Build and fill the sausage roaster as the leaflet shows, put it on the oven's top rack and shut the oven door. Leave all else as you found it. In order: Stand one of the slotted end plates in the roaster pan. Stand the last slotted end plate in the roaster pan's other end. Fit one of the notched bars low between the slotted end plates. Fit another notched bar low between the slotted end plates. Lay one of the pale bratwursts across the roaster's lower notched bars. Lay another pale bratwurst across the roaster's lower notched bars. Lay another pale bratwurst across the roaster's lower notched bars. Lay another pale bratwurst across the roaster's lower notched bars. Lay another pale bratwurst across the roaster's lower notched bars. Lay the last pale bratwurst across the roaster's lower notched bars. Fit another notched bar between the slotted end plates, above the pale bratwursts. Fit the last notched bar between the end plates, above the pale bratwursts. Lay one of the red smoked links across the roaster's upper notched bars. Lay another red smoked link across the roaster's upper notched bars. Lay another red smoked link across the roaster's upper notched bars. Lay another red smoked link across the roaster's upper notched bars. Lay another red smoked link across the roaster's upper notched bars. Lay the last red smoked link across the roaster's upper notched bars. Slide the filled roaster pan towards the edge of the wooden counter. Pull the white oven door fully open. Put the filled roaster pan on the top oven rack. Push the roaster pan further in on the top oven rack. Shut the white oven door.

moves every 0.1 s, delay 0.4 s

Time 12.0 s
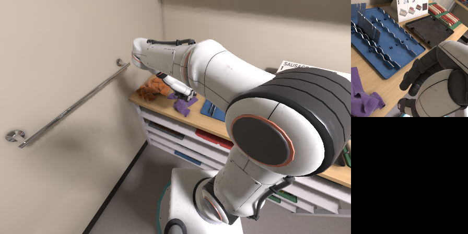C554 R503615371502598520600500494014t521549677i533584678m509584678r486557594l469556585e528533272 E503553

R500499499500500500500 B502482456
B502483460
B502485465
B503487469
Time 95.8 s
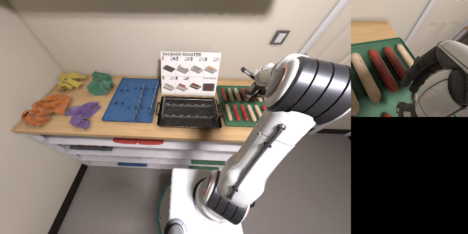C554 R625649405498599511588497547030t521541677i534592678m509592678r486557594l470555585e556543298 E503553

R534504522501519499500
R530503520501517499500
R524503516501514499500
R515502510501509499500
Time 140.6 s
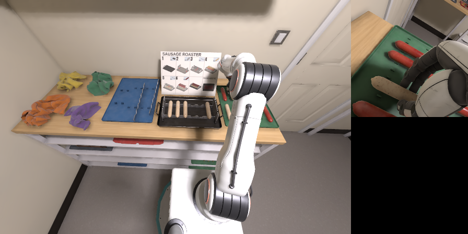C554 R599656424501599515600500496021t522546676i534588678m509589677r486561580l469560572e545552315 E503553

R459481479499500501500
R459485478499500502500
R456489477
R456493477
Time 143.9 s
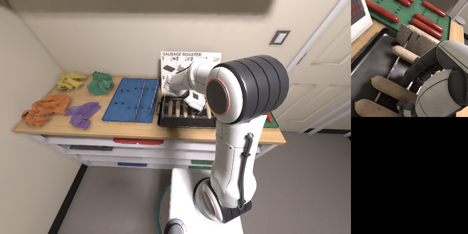C554 R524660386497599516600504495025t522544676i534589678m509590677r486561580l469560572e523538291 E503553

R526468497498500499500r501496505l501497507
R538470498497500498500t500498500i500501500r500497509l501498505
R546472499496500498500r500499505l501498507
R548477500496500498500m500501501r500500503l501499506
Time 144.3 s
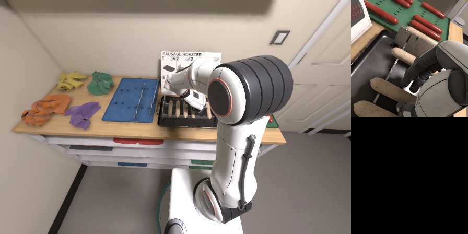C554 R526655385497599516600504495031t522541676i534593678m509593677r486561580l469560572e525537287 E503553

R551485499496501497500r500500503l501498504
R553492499496501496500r500499504l501500502
R552502499496500497500r500500503l501500502
R552511499497500497500r500500503
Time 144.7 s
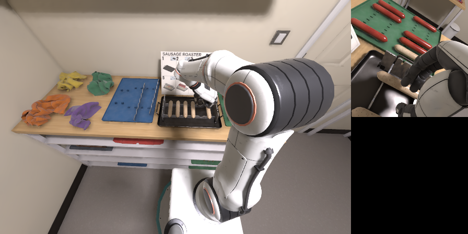C554 R545641385499599511600502496034t522539676i534594678m509594677r486557588l469556582e530534281 E503553

R548520499497501496500l500500501
R544527499497501496500
R535529500497500497500
R526524499498500497500
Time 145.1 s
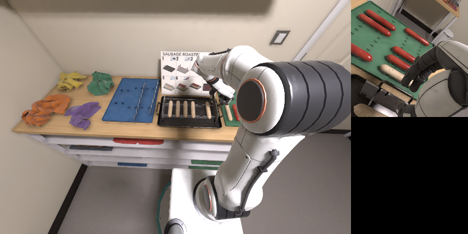C554 R566640384501600505600499495034t522539676i534594678m509595678r486557592l470555584e534535283 E503553

R514513499
hold
hold
hold
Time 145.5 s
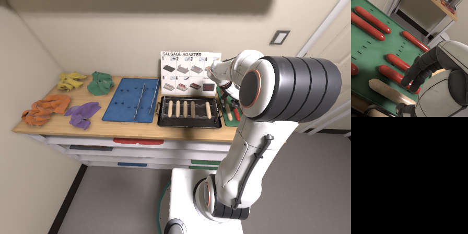C554 R583651384505600499600495495034t522539676i534594678m509595678r486557593l470555585e538538291 E503553

R499511499t500502500i500498500m500498500
R499522499500500499500i500499500m500498499l500500499
R500524499t500506499i499497499m500496499r500501498l501500497
R500520499t500499500i500499500m500499500r500500501l501500500
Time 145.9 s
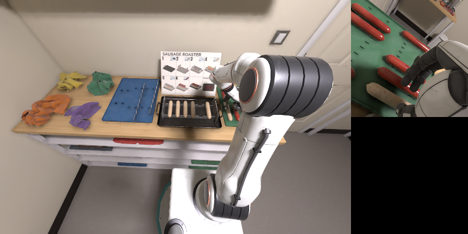C554 R586654384506600500600494495034t522539676i534594678m509595678r486557593l470555585e538538292 E503553

R500511499t500503500i500498500m500498500r500500499l500500499
Rt500506499i500496500m500497499r500500496l500501497
Rt500497501i500501500m500502501r500500501l500500501
Rt499495501m500504501
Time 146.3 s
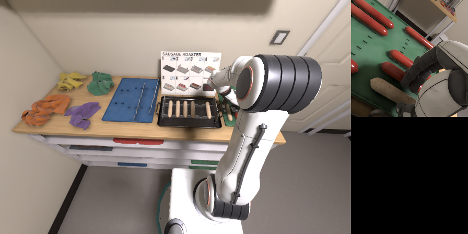C554 R586662383507600499600493495028t522542676i533592677m509591677r486557592l470556583e539540297 E503553

Rt499494501l500500502
Rt499494501m500504501l500500501
Rt500503500i500496500m500497501
Rt500504500
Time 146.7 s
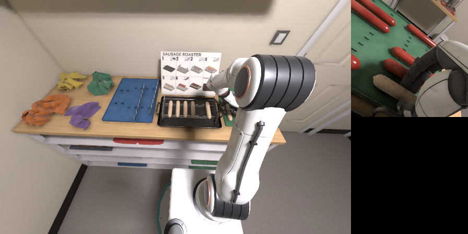C554 R586663384508600500600492495026t522544676i534592678m509590677r486557593l470555584e538540298 E503553

R500502500i500496500m500497500
Rt500499500i500496500m500501500
R500501500t500504499i500499500m500498500r500500499l501500499
R500501500t501509498i499498499m500496499r500500496l501501496
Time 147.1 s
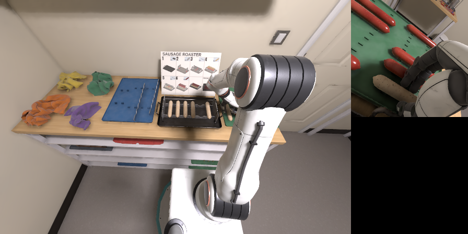C554 R586663384508600499600492495025t521544676i534590678m509589678r486557594l469555585e538540298 E503553

R500502501t501513496i499496498m500494498
Rt501512497i499495498m500495498r500500496l501501496
R500494499i499495499m500494498r500500496l501501496
R500481497r499500496
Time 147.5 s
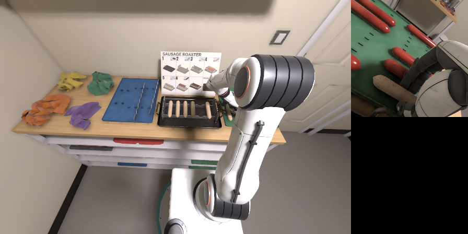C554 R586663384508600499600492495023t521544676i534588678m509588678r486557593l470555584e538541298 E503553

R494469497r499501496l500501497
R483464498500500499500r500501496l500500497
R473465499r500501496l500501497
R466468501500500499500
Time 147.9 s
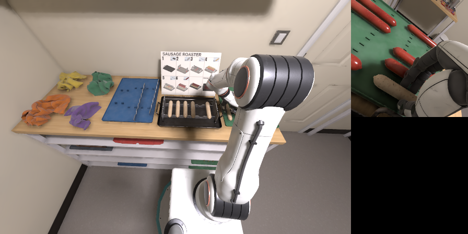C554 R585662384507600499600493495021t521546676i533588678m509588678r486557587l470557579e538540296 E503553

R461473502500499499500r499501497l500501497
R456480501499500499500
R453489501499500499500r500502498l500501498
R453497502499500499500
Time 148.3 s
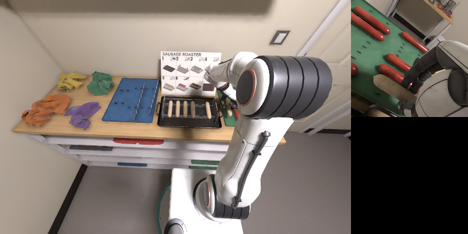C554 R577647384509600500599491495021t521546676i533588678m509588678r486558583l470558575e535537289 E503553

R453506501499500499500
R454514501500500499500r499502499
R462519501500499499500
R471519501
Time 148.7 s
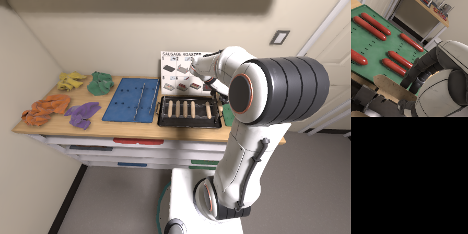C554 R558640385512599500599488495021t521546676i533588678m509588678r486559580l469559572e530537289 E503553

R483514500
R493506499
R499501499500500501500
hold
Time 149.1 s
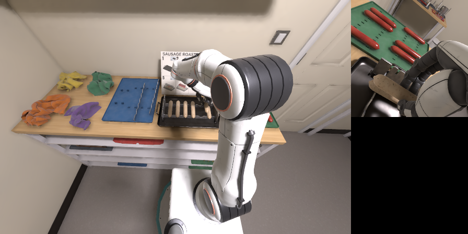C554 R540646386515599500599485496021t521546676i533588678m509588678r485561579l469560572e523540295 E503553

hold
R501510499500500501500
R501522499
R501524499
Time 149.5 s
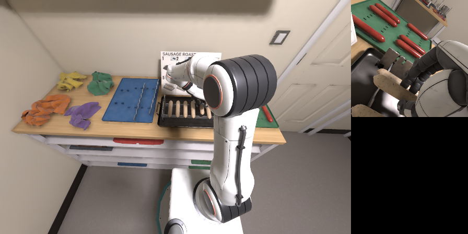C554 R537649386515599500599485496021t521546676i533588678m509588678r485561579l469560572e522541296 E503553

R500518499
R500509499
hold
hold
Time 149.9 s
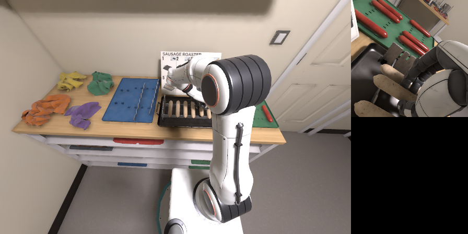C554 R537658386514599499599486496021t521546676i533588678m509588678r485561579l469560572e522542299 E503553

Rt500508498i500496499m500495498
R501498499t500503499i500499499m500498499
Rt500499500i500501500m500501500
R500498499t500499500i500502500m500501500
R500497499t500499500i500502500m500502500
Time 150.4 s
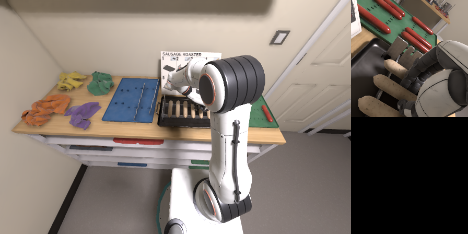C554 R537659386514599499599486496021t521546676i534588678m509588678r485561579l469560572e521543300 E503553

R500495499t500498500i500502500m500502500
R500484499t500495500i500504500m500505500r500499502l500499502
R497473499500498500500m500504500
R489476501500492501500r500497508l501497507
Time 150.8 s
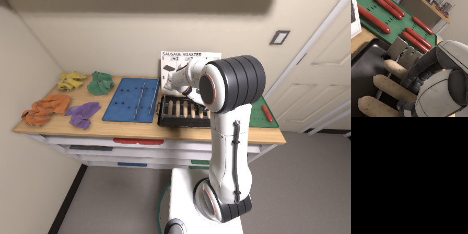C554 R537658386514599499599486496025t521544676i534591678m509590678r485561579l469560572e521543300 E503553

R482488503499486501500t500498500r500498506l502496506
R480495504498483501500r501496506l501498507
R480495505499482502500r500498505l501499505
R480494505499482502500r500499504l500501504
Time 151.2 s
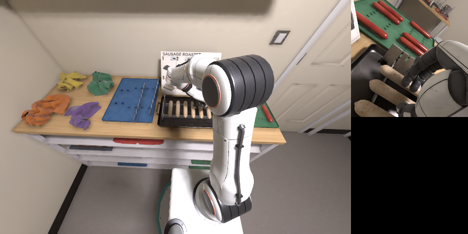C554 R534650386513599500599487501033t521540676i534594678m509595678r486559583l469558575e522540295 E503553

R479495504499482502500l501500503
R479496504499482502500r500501502
R480495504500483502500r500501502
R480494505500482502500r500501502
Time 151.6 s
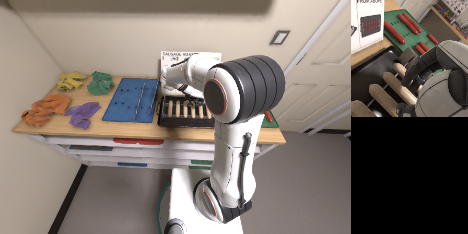C554 R523648389511599501594489531035t521539676i534594678m509595678r486556591l469556583e522538290 E503553

R480495505499482502500
R480495505499482502500
R480495504499483502500
R480495504499483503500
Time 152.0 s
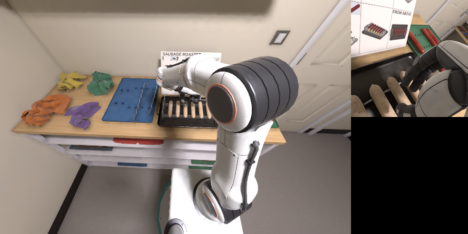C554 R515646391510600502584491553035t521539676i534594678m509595678r486557593l470555585e522536285 E503553

R480495505500482503500
R480494505500482503500
R480494505499482502500
R480495505499483502500
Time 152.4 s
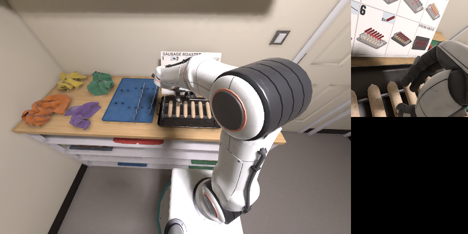C554 R505645394507600502567494574035t521539676i534594678m509595678r486557594l470555585e523535282 E503553

R480495505499483503500
R480495505499482503500
R480496506499482503500
R480498506499483503500
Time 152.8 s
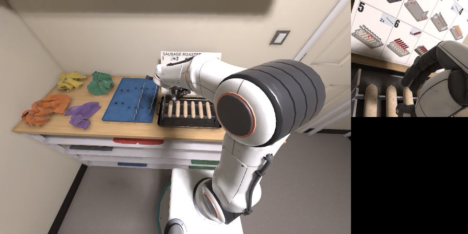C554 R496643396505600501544497590035t521539676i534594678m509595678r486557594l470555585e524534280 E503553

R480498505500482503500
R480498505500482502500
R479498505500482502500
R479499505500482502500
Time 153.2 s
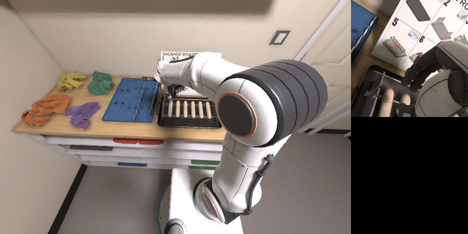C554 R486642399502600500518500598035t521539676i534594678m509595678r486557594l470555585e524535280 E503553

R480499505500483502500
R480499505501483502500
R480500505501482502500
R480500505500482502500
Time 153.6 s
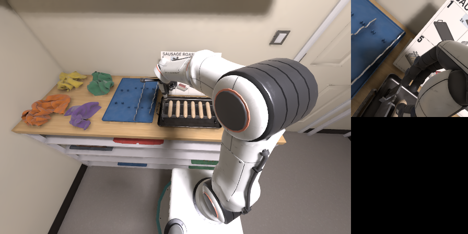C554 R476642401501600500490501599035t521539676i534594678m509595678r486557594l470555585e524535283 E503553

R481501505500483502500
R481504505500483502500
R480505505500482503500
R480505505500482503500
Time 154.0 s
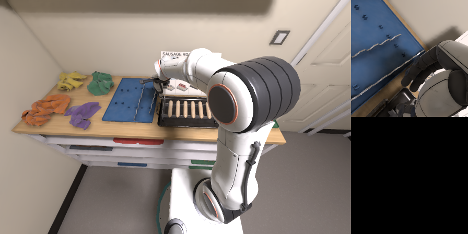C554 R467642404501600500463500593035t521539676i534594678m509595678r486557594l470555585e522537287 E503553

R481506505500482502500
R481506504500482502500
R480506504500482503500
R480506505500482503500
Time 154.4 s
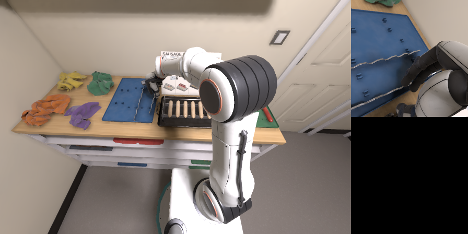C554 R458644406500600501439500579035t521539676i534594678m509595678r486557594l470555585e519540295 E503553

R481506505500483502500
R481506505500483502500
R481506504500483502500
R481507504500482502500
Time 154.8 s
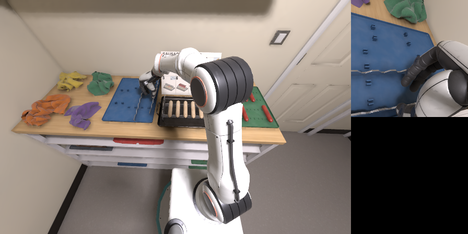C554 R448647409500600501419499559035t521539676i534594678m509595678r486557594l470555585e516546304 E503553

R480507504499482502500
R480507505499482502500
R481506505500483501500
R484505504500486501500
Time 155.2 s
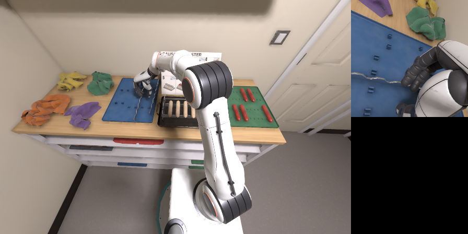C554 R439650411499600501406498535035t521539676i534594678m509595678r486557594l470555585e512554313 E503553

R488503502500489501500
R494502500500494501500
hold
hold
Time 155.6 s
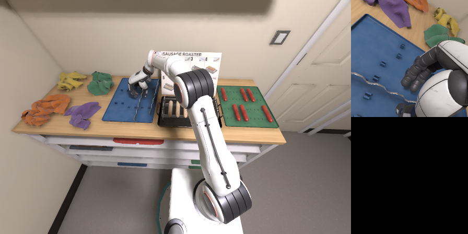C554 R431653413498600501401498510035t521539676i534594678m509595678r486557594l470555585e507565323 E503553

hold
hold
hold
R501500499t500504500i500495500m500495500
